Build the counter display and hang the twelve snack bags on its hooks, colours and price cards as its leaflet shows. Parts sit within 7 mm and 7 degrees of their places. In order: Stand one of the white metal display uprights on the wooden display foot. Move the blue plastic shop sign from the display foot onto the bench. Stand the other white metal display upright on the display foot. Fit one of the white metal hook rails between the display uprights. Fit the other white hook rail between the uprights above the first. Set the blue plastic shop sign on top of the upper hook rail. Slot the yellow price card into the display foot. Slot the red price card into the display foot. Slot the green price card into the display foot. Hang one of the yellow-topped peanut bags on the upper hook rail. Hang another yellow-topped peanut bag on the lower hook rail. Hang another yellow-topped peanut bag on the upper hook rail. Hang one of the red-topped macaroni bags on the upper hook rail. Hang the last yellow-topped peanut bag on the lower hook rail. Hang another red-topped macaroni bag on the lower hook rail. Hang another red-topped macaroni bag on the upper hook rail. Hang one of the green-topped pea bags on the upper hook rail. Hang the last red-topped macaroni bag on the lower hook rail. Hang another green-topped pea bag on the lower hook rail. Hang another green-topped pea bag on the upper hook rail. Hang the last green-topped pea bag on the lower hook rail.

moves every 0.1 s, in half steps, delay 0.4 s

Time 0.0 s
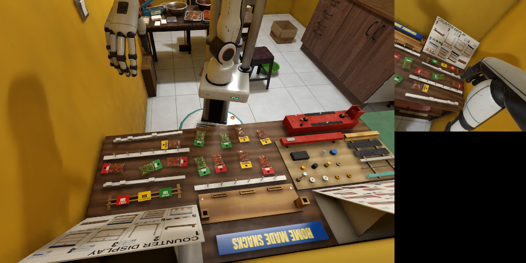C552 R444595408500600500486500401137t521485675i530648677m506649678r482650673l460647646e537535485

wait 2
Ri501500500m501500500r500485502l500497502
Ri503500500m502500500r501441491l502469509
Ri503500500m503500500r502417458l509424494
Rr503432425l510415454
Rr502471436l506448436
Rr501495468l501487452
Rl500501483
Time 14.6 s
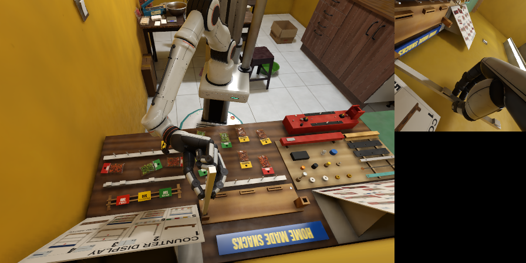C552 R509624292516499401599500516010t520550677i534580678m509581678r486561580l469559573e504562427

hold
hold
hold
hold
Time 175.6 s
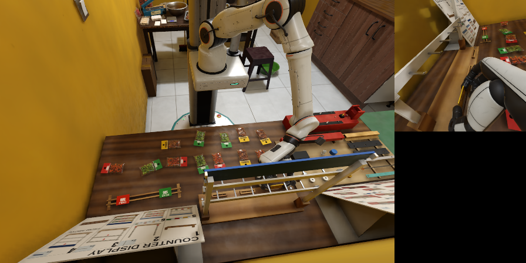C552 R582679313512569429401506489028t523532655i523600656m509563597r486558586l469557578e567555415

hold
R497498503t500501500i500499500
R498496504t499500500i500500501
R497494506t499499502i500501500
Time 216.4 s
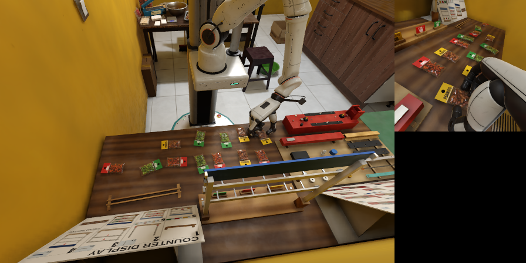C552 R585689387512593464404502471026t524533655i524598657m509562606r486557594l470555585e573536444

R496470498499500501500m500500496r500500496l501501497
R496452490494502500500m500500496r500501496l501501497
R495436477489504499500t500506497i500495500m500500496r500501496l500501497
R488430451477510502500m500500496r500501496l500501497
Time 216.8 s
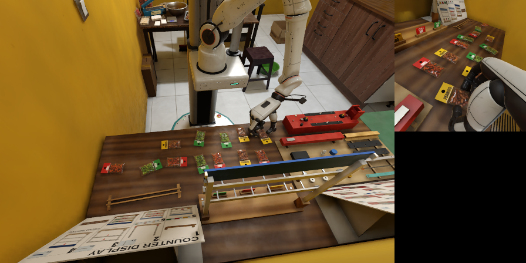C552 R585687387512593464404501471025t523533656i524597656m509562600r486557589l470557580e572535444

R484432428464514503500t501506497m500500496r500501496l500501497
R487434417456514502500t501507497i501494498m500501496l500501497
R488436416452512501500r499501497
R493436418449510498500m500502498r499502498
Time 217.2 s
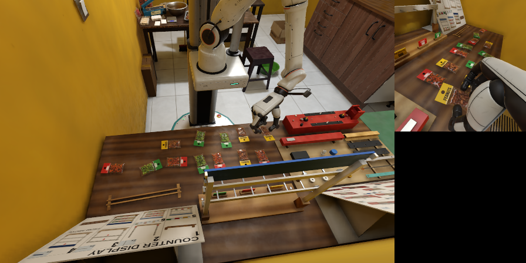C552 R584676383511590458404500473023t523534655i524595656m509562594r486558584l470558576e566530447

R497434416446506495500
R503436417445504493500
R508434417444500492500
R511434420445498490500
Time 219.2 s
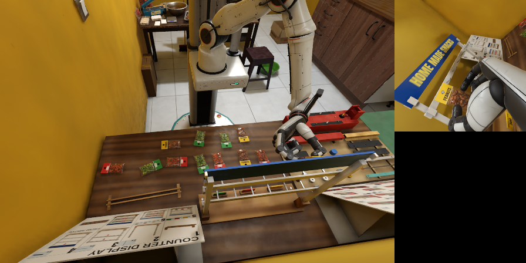C552 R589627319518498402402502482024t524534655i524596657m509563592r486560581l469559574e570546426

R493504490498484489500
R494502487499488493500m500500501l501499501
R498500489t501505498i501496498l501499500
R501500489t501504499i501497499m500501499r500501499l500500499
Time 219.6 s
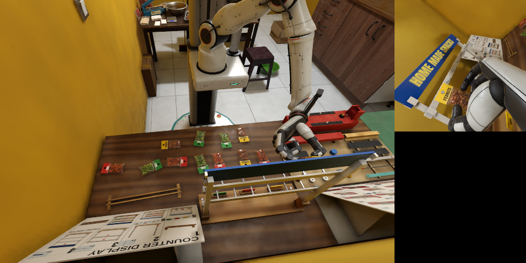C552 R589627318519498402402503481024t524534655i524596657m509562594r486559584l469558576e570546426

R499504484i500497499m500500499l500500499
R500502476r499500500l500500501
R500500470m500500501r500499501
R500500479l501500501
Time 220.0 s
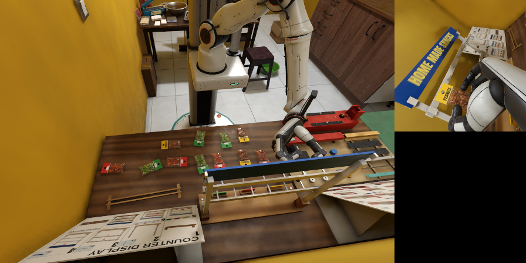C552 R589628315525496403403507475024t524534655i524595657m509562595r486559584l470558576e567545424

Rt500504498
Rr500501499l501500499
hold
Rl501500500
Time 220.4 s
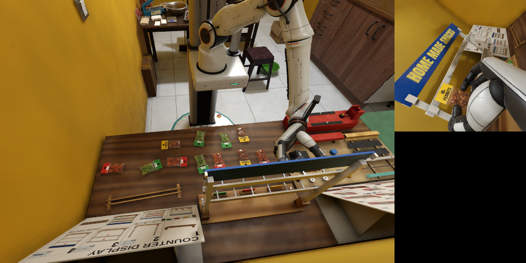C552 R590629309525496403403507475024t524534655i524595657m509563594r486559584l469558576e567548422

Rr500500501l500500501
Rt500503499i500498499
Rt500501500i500499500r499500500l500500499
R499500501t500499500i500501500r500500499l500500499
Rt500498500
Rt500498500i500502500
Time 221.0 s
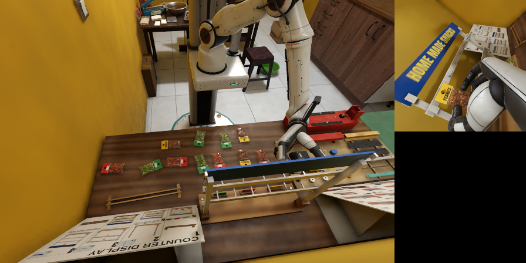C552 R590629309525497403403507475024t524534655i524595657m509563594r486560583l470558576e567548421

Rt500497500i500503500
Rt497494508i498508506m500499505r500499503l501500502
Rt496497506i498507507m500499508r499500505
Rt498499505m500500508r499500505l500499502
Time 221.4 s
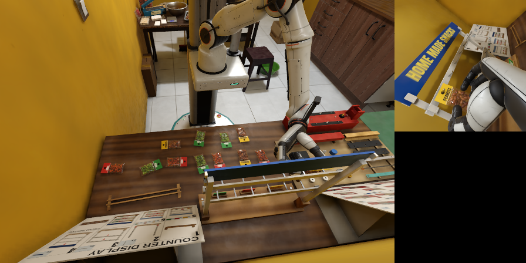C552 R590629309525497403403507475026t524532655i524597657m509563594r486559584l469558576e567548421

Rm500500505r500501504l500499502
R497498503t501500500m500500503r500500503l500500502
R496498504t500499500r500500503l501500502
R497498506r500499502l501500502
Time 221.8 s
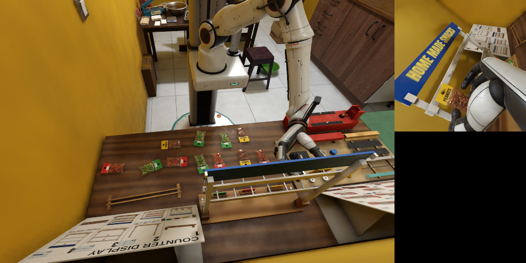C552 R590629309525497403403507475035t521527661i522605663m509562601r486559587l469557578e567548421

R495496510r500499502l500500502
R494496517t501500500l500500502
R492498527r500499501l500500502
R488500538r500499501l501500502
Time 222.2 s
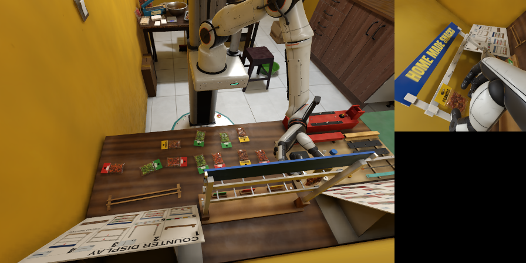C552 R590629310525497403403507475035t521528662i522605664m509562605r486559591l469557580e567548421

R482508552506502500500l501499502
R476520563514506503500
R470538568531512510500
R464554568545516516500
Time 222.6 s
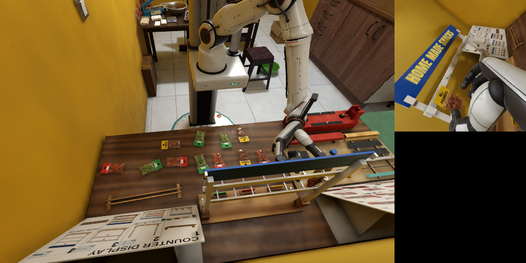C552 R589629314525497403404507475035t522527662i522605664m509562605r486558593l469557583e567547423

R463560572552516518500
R462562575552514518500
R464558579553510517500
R465558583556508517500
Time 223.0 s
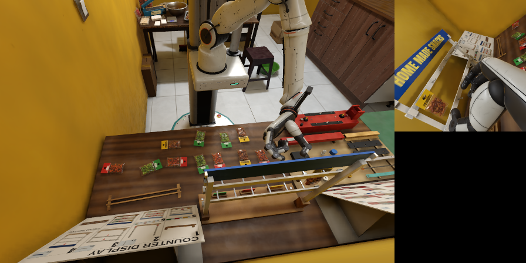C552 R582637327519515403402505482035t522527662i522605664m509562605r486557594l470556584e567541429

R465556589556504514500
R466554593556502511500
R466550596558500510500
R467548600558498507500
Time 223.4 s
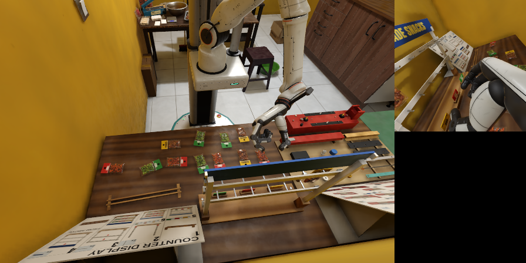C552 R574652345506552415401496491035t522527662i522605664m509562605r486557594l470556584e565535435

R468544602558496501500
R468542599557494497500
R473534584548496494500
R477526564539496492500
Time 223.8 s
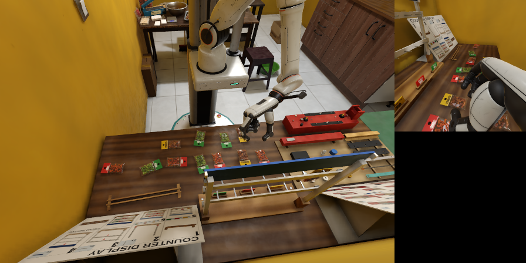C552 R566666367499582443401491488035t522527662i522605664m509562605r486557594l470556584e561529441

R487514536523498493500
hold
R499500501503500500500
hold
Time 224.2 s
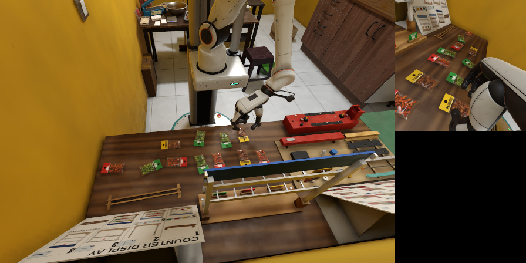C552 R560675388502597476402497482035t522527662i522605664m509562605r486557594l470556584e555524445

hold
hold
R497518500
R499536499
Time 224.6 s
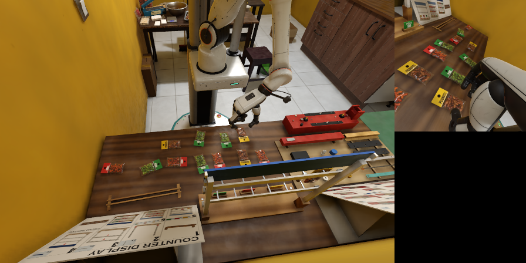C552 R559676391504598482402501481035t522527662i522605664m509562605r486557594l470556584e552522445

R500540500
R499534501
R499524501500500500500
R499516501
R499508501
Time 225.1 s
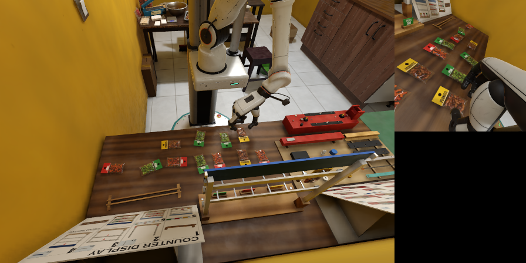C552 R559681391504598482402500481035t522527662i522605664m509562605r486557594l470556584e555525442

hold
hold
R497506500t500503496i501498495
R497510500t501505493i502495493
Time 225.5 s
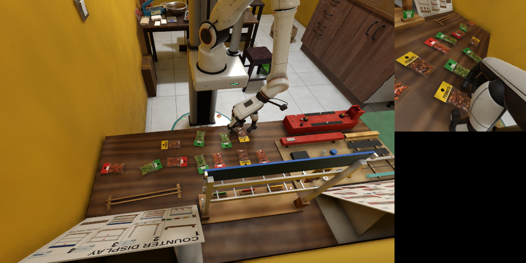C552 R559687391503598483402500482035t522527662i522605664m509562605r486557594l470556584e559529439

R496510498t501505494
R499506499t501503497i501496497
Rt500502499i500496499
R499500501t500502500i500495500
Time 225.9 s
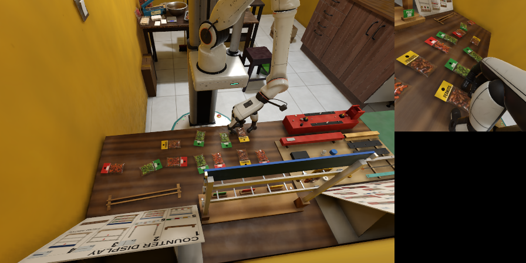C552 R559687391504598483402501481034t523528661i522604662m509562605r486557594l470556584e559529438

Rt499499503i500499500
Rt500502502i501498499m500500498r500500498l500500498
R499494501t500504501i501496498m500500495r500500496l501500496
R499490501t500505500r500500496l501501496
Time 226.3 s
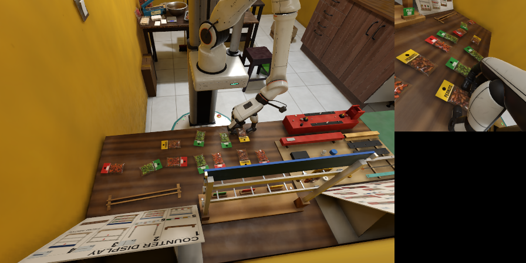C552 R559689391503598483402500482026t523533655i524599656m509562605r486557594l470556584e561530437

R497480500t501505497i501495499m500500495r500500496l501501496
R497468497499502499500i500495499m500500496r500500496l501501497
R504458478489504499500t501504496m500500496r500501496l501501497
R512454454477506502500t501507497i500494499m500500496r500501496l500501497
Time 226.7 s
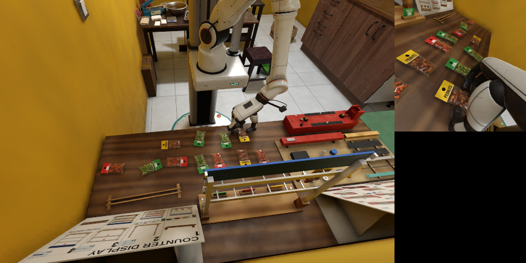C552 R559688391504598483402500482025t523533657i524597656m509562601r486557591l470556581e560530438

R521462425463508504500i501494499m500500496r500501496l500501497
R524470402450510505500m500500496r500501496l500501497
R531472394443508503500m500501496r500501496l500501497
R535472395439502501500
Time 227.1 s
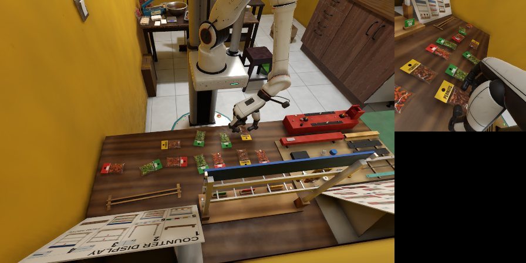C552 R560681387504597477401500484024t523534655i524596656m509562596r486557586l470557577e557527441

R539470403439498499500m500502498r499502498
R544466406439496493500
R550464409440492490500
R552466409441490489500
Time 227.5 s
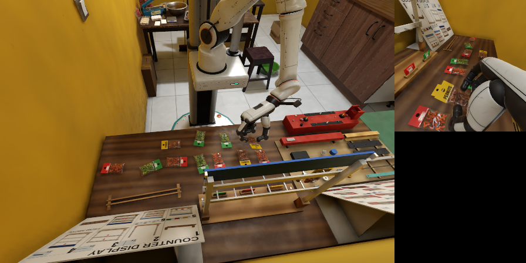C552 R566673364499583444401493491024t523534655i524595656m509563591r486558581l469559573e562531438

R554468408446488485500
R551472408448486482500
R537482415461488487500
R520494430478492490500
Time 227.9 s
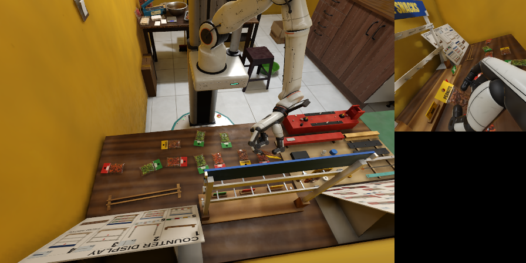C552 R577664342506552415401495490025t523534655i524595656m509564589r486560580l469559573e571542431

R509498462490496495500
R502498487496498498500
hold
hold
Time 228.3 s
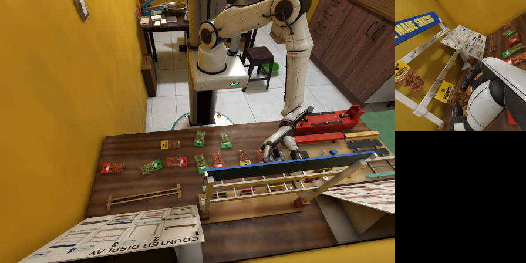C552 R588658322516522404401501484025t523534655i524595656m509564589r486560580l469559573e575555422

R496502493502492496500
R496504484502486490500
R498504483502490493500
R499500487
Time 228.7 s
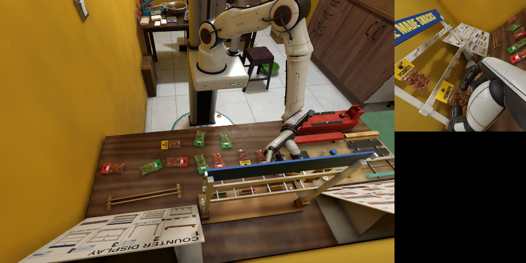C552 R589658319518519403402502482025t523534655i524595656m509564589r486560580l469559573e575559420

R501500486
R498504483
R500504476
R501502475
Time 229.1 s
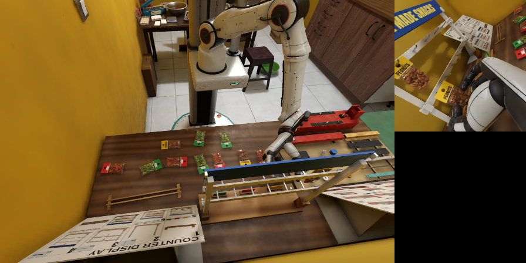C552 R589659315525519405403506476025t523534655i524595656m509564589r486560580l469559573e573558418

R501500483
R499500496
hold
hold
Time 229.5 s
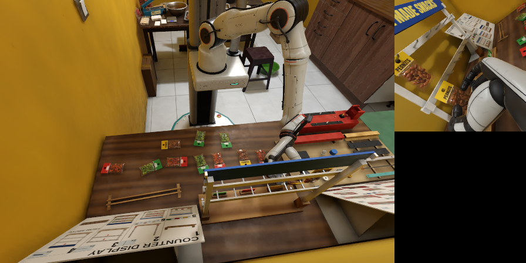C552 R590660310525519405403506476025t523534655i524595656m509564589r486560580l469559573e572560416

hold
Rt500504499i500497500
Rt499500500i500499500
Rt500499500i500501500
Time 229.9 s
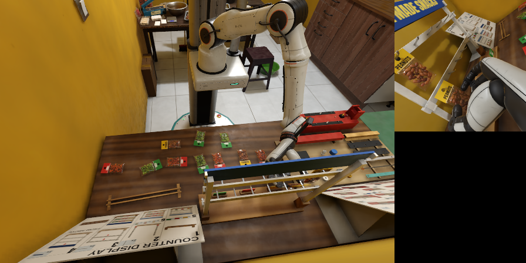C552 R590660309525519405403506476025t524534655i524595656m509564589r486560580l469559573e572561416

Rt500498500i500502500
R499498501t500498500i500503500
Rt500497500i500504499m500500501r500500501l500500501
R499498501t497495507i498507507m500499507r500497504l501498505
Rt497497505i498506507m500499508r500498508l500498504
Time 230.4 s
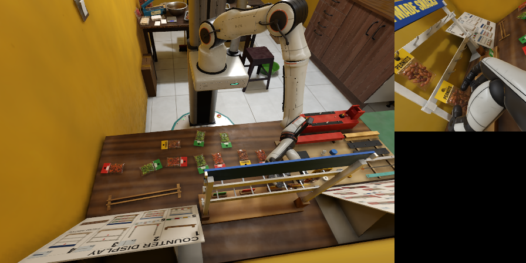C552 R590660309525519405403506476026t523533655i524596657m509564589r486560580l469559573e572561416

Rt497500503m500500508l501498508
Rt498500501m500499508r500500504
Rt499500501m500499507r500500503l501499506
R497498503t500499501r500500503
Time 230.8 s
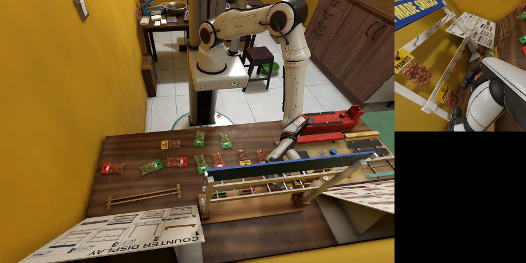C552 R590660309525519405403506476032t523529657i523601658m509564592r486559582l469558574e572561416

R497496508t502499501m500500502r500500503
R495494515r500500503
R493492522
R490490531r500500502
